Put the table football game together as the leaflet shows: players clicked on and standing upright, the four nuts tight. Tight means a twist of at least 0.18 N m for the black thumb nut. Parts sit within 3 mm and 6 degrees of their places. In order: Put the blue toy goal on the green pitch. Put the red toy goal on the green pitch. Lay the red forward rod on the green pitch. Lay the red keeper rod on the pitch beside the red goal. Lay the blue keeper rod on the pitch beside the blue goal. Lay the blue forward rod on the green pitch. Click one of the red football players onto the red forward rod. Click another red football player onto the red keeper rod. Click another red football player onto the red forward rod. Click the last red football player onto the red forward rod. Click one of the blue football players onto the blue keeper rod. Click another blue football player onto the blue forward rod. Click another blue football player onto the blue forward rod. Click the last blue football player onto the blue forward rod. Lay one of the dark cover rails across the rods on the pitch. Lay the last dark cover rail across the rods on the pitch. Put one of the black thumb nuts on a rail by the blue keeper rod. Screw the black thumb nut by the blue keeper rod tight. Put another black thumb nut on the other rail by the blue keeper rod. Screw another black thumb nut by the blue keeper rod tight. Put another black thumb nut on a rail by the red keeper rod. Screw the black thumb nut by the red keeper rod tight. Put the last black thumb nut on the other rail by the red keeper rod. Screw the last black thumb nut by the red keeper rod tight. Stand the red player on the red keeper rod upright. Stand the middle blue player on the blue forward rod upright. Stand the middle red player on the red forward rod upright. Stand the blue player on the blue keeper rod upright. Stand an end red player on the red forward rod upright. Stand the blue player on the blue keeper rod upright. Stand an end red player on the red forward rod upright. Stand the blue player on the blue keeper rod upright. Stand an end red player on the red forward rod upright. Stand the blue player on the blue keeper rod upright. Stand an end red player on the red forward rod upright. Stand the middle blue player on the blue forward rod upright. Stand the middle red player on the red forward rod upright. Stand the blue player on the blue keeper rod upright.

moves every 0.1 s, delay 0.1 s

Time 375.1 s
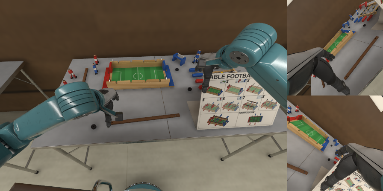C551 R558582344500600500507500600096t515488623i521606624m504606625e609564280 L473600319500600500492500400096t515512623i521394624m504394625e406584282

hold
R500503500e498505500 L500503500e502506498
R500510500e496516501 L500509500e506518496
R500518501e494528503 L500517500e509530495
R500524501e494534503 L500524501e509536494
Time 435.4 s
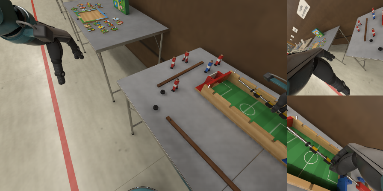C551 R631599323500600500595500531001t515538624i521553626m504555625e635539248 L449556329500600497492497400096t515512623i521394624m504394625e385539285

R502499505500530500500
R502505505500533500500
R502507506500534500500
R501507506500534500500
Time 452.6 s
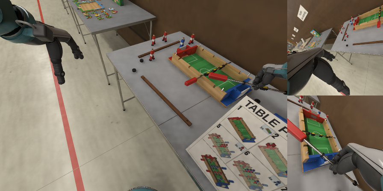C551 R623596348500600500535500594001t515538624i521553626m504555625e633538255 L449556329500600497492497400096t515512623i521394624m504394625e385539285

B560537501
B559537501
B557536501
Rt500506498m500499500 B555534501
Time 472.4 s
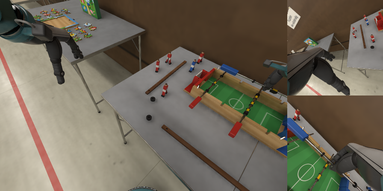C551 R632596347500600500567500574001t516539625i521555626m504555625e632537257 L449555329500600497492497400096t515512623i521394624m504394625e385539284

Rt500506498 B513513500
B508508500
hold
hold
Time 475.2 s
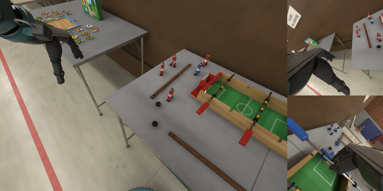C551 R657604322500600500571501429001t516539625i521555626m504555625e624544270 L449555329500600497492497400096t515512623i521394624m504394625e385539285

hold
R500500500500500499500
hold
hold
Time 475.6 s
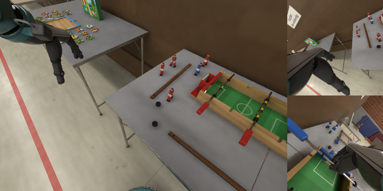C551 R657605322500600500569500428001t516539625i521555626m504555625e624544270 L449555329500600497492497400096t515512623i521394624m504394625e385539285

hold
hold
hold
hold
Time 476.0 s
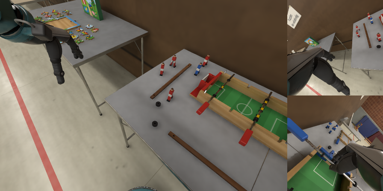C551 R657606322500600500569500428001t516539625i521555626m504555625e624544270 L449555329500600497492497400096t515512623i521394624m504394625e385539285

R499499501
hold
R500499500
hold
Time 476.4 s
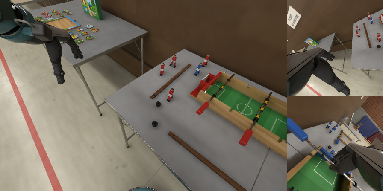C551 R657605322500600500569500428001t516539625i521555626m504555625e624544270 L449555329500600497492497400096t515512623i521394624m504394625e385539285

hold
R500508500499499501500
R501517500498499502500
R501520500
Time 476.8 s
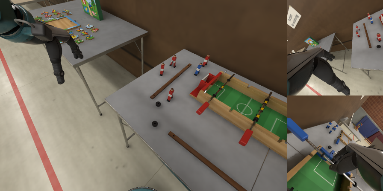C551 R657608322499600499570500428001t516539625i521555626m504555625e623546272 L449555329500600497492497400096t515512623i521394624m504394625e385539285

R500517500
R500510500
Re499498501
R500499500
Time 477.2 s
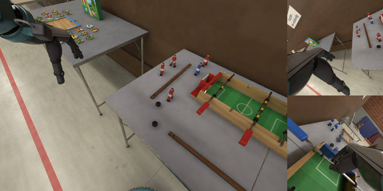C551 R658614322499600498570500428001t516539625i521555626m504555625e622548273 L449555329500600497492497400096t515512623i521394624m504394625e385539285

hold
hold
hold
R500501500500499500500
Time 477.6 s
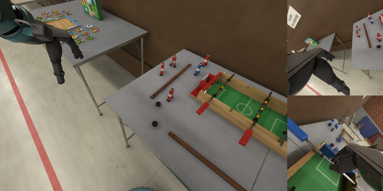C551 R657614322499600499570500428001t516539625i521555626m504555625e622547273 L449555329500600497492497400096t515512623i521394624m504394625e385539285

R499502500
R499503500
R500503500
R500503500
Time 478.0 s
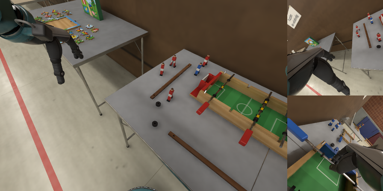C551 R657615322499600498570500429001t516539625i521555626m504555625e622548273 L449555329500600497492497400096t515512623i521394624m504394625e385539285

R500503500
R500504500
R500504500
R500505500
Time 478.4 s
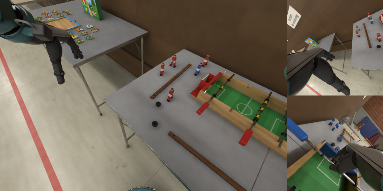C551 R657617322499600499570500429001t516539625i521555626m504555625e621549273 L449555329500600497492497400096t515512623i521394624m504394625e385539285

R500505500t499506498i500497499m500497498
R500505500
R500504500
R500503500
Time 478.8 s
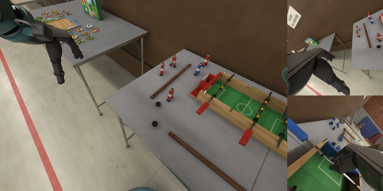C551 R657619322499600498570500429001t515539624i521555626m504555625e620550274 L449555329500600497492497400096t515512623i521394624m504394625e385539285

hold
hold
hold
Rt500503499i500498499m500499499
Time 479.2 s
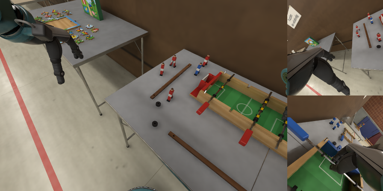C551 R657619322499600499570500429000t515540624i521554625m504555625e620550274 L449555329500600497492497400096t515512623i521394624m504394625e385539285

Rt500499500i500500501m500500501
Ri500501500m500501500
Rt500498500i500502500m500502500
Rt500498500i500503499m500503499
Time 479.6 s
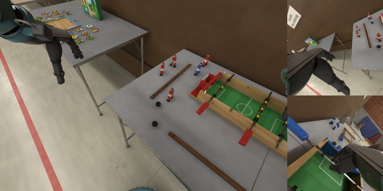C551 R657619322499600499570500429002t515538624i522555626m504556625e620550274 L449555329500600497492497400096t515512623i521394624m504394625e385539285

Rt500497500i500503500m500503500
Rt500492500i500509500m500508500
Rt500491500i500509500m500508501
hold
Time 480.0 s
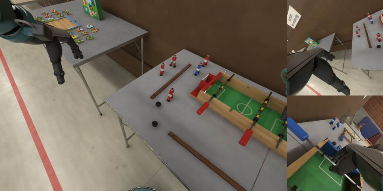C551 R657619322499600499570500429015t514532624i522562625m504562625e620550274 L449555329500600497492497400096t515512623i521394624m504394625e385539285

hold
Rt501499500m500501500
hold
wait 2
R500492500
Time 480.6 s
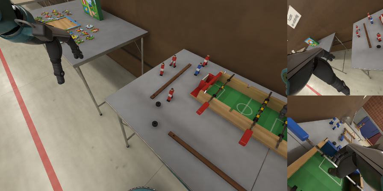C551 R657619322499600499570500429024t515528624i522566625m504566625e620550274 L449555329500600497492497400096t515512623i521394624m504394625e385539285

R500479500
R498473503500492500500
R494475509500479500500
R491482513500470500500
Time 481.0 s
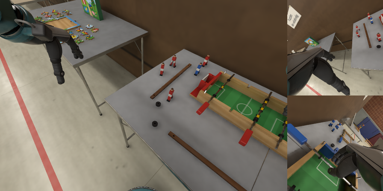C551 R657611323499600499576500435024t515528624i522566625m504566625e624545270 L449555329500600497492497400096t515512623i521394624m504394625e385539285

R490489515500465500500
R490494516500463500500e511491484
R489495516500463500500e510491484
R489496516501464501500e510493483
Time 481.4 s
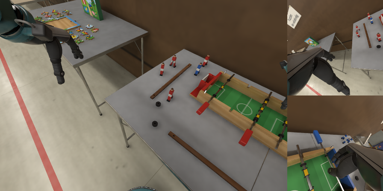C551 R653606330500600498598499481024t515528624i522566625m504566625e629542263 L449555329500600497492497400096t515512623i521394624m504394625e385539285

R490496515501464501500
R490496515501463500500
R490496516501463500500
R491496515501466501500
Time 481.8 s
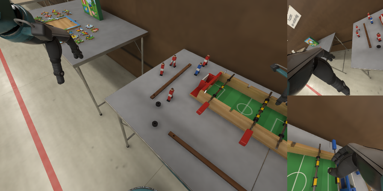C551 R648604336501600499594500535024t515528624i522566625m504566625e633540256 L449555329500600497492497400096t515512623i521394624m504394625e385539285

R492497513501470501500
R494498510501476500500
R495498508500482500500
R497498505500489501500
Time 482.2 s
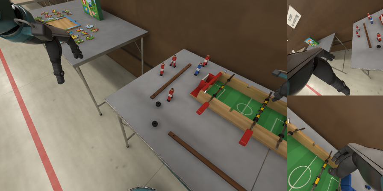C551 R645603341501600500572500569024t515528624i522566625m504566625e634540252 L449555329500600497492497400096t515512623i521394624m504394625e385539285

R499499502
hold
hold
hold
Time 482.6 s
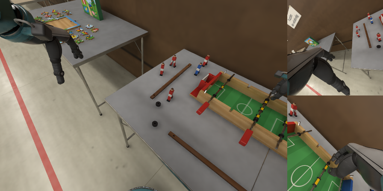C551 R644603342500600500567500574024t515528624i522566625m504566625e634540252 L449555329500600497492497400096t515512623i521394624m504394625e385539285

hold
B497497500
B492492500
B487486500
B483480500
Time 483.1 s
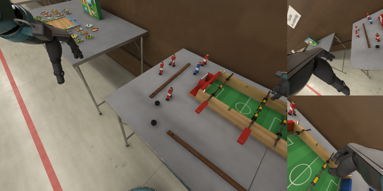C551 R644603342500600500568500574024t515528624i522566625m504566625e633540253 L449555329500600497492497400096t515512623i521394624m504394625e384539286

B478474501
B473469501
B469465500
B465462500
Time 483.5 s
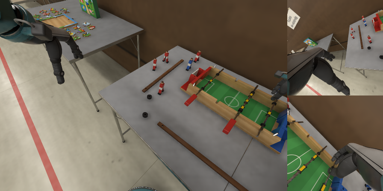C551 R644603342500600500568500574024t515528624i522566625m504566625e634540252 L449555329500600497492497400096t515512623i521394624m504394625e385539285

B462458501
B460454501
B458452501
B456450501
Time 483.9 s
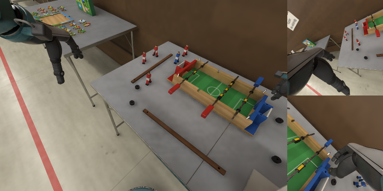C551 R644603342500600500568500574024t515528624i522566625m504566625e634540252 L449555329500600497492497400096t515512623i521394624m504394625e385539285

B454449501
B454448500
B454448500
B454449501
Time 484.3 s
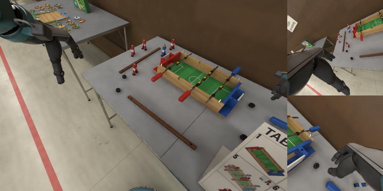C551 R644603342500600500568500574024t515528624i522566625m504566625e634540252 L449555329500600497492497400096t515512623i521394624m504394625e385539285

B456451501
B458453501
B460455501
B462458501
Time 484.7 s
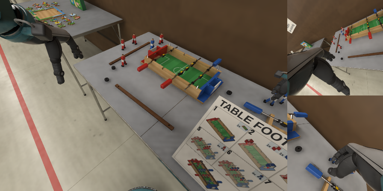C551 R644603342500600500568500574024t515528624i522566625m504566625e634540252 L449555329500600497492497400096t515512623i521394624m504394625e385539285

B466461500
B470466500
B474471500
B478475501
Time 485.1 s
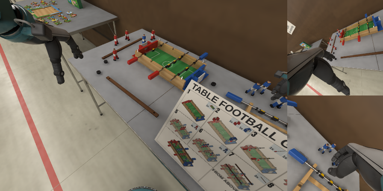C551 R644603342500600500568500574024t515528624i522566625m504566625e633540253 L449555329500600497492497400096t515512623i521394624m504394625e383539286

B483480501
B488486500
B493493500
hold
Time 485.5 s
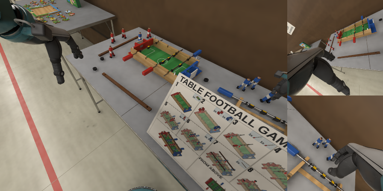C551 R644603342500600500568500574024t515528624i522566625m504566625e634540252 L449555329500600497492497400096t515512623i521394624m504394625e384539285

hold
hold
hold
hold
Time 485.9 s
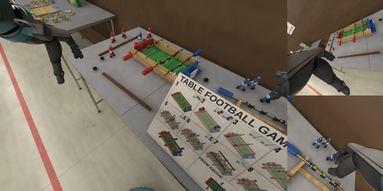C551 R644603342500600500568500574024t515528624i522566625m504566625e634540252 L449555329500600497492497400096t515512623i521394624m504394625e385539285

hold
hold
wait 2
R499511500t500501500i499499500m500499500
R498523500t500506499i499496499m500498499
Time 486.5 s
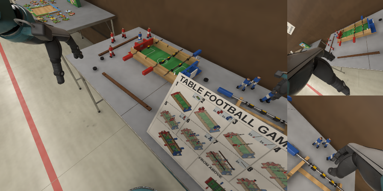C551 R644604342500600500568500574024t515528624i521566625m504566625e634540252 L449555329500600497492497400096t515512623i521394624m504394625e385539285

R497535500t500501500i500499500m500499500
R497540501t500504499i500498499m500499499
R497541501t500499500i500500501m500499500
R498537500t500501500i500499500
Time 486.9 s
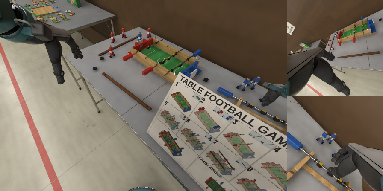C551 R643622342500600499568501574018t515531624i521564625m504564625e632546256 L449555329500600497492497400096t515512623i521394624m504394625e385539285

R499528499t500503499i500498499
R500519500t500499501i501500500
R500509500i500501501
R500503500
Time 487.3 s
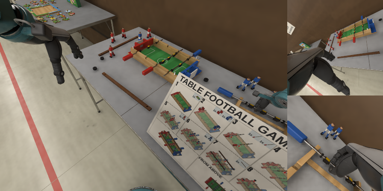C551 R643629342500600499568500574018t515531624i521564625m504564625e630550258 L449555329500600497492497400096t515512623i521394624m504394625e385539285

Rt500499500
R500500500
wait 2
Rt500505500i500494500m500496501
hold
Rt500505500i500493499m500495500
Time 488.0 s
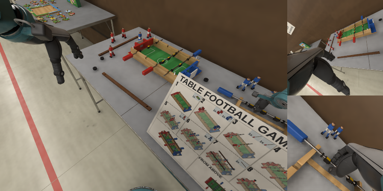C551 R642629342500600500568500574014t515532624i521561626m504562626e630550258 L449555329500600497492497400096t515512623i521394624m504394625e385539285

Rt500504500i500493499m500494499
Rt500504500m500494500
Rt500504500i500501500m500495500
Rt500499500m500495500
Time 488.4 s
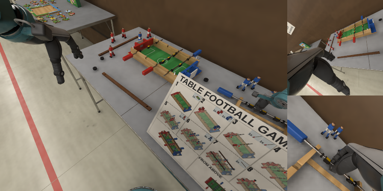C551 R642629342500600500568500574004t515536625i521555625m504555626e630550258 L449555329500600497492497400096t515512623i521394624m504394625e385539285

Rt500503499i500497499m500499499
Rt500507497i500494498m500499498
Ri500495499
R500492500t501506498m500498499
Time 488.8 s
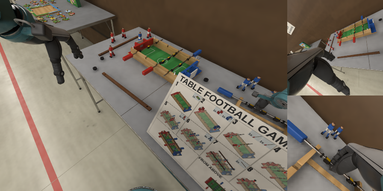C551 R642629342500600500568500574002t515538624i521554625m504555625e630550258 L449555329500600497492497400096t515512623i521394624m504394625e385539285

R500479500
R500464500e507483491
R500451500i499496499e508479489
R500446500e507480489
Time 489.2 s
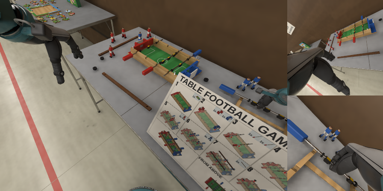C551 R642616342500600500568500574002t515538624i521554625m504555625e633544254 L449555329500600497492497400096t515512623i521394624m504394625e385539285

R500449500
R500458500
R500468500
R500479500
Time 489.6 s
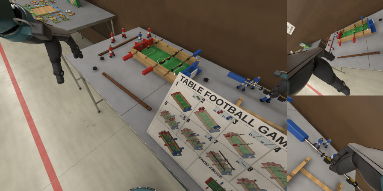C551 R642598342500600500568500574002t515538624i521554626m504555625e634538251 L449555329500600497492497400096t515512623i521394624m504394625e385539285

hold
R500498500
hold
hold
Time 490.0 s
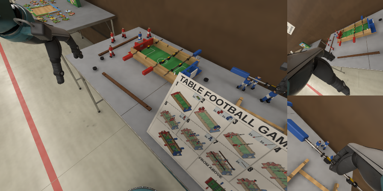C551 R642595342500600500568500574002t515538624i521554626m504555625e634538251 L449555329500600497492497400096t515512623i521394624m504394625e385539285

B501501500
B504504500
B507508500
B511512500
Rt500504499 B514516500
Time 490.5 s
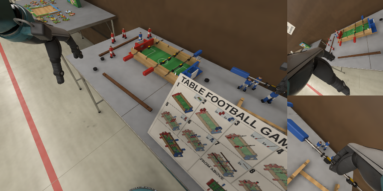C551 R642595342500600500568500574002t515538624i521554626m504555625e634538251 L449555329500600497492497400096t515512623i521394624m504394625e385539285

B518520500
B521524500
B524528500
B528531499
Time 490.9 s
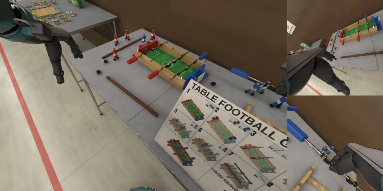C551 R642595342500600500568500574002t515537624i521554625m504554625e634538251 L449555329500600497492497400096t515512623i521394624m504394625e384539285

B531534499
B533537500
B535540500
B538543500
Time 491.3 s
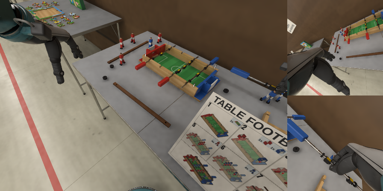C551 R642595342500600500568500574002t515537624i521554625m504554625e632538253 L449555329500600497492497400096t515512623i521394624m504394625e382539287

B540546500
B542547500
B544549499
B545551499
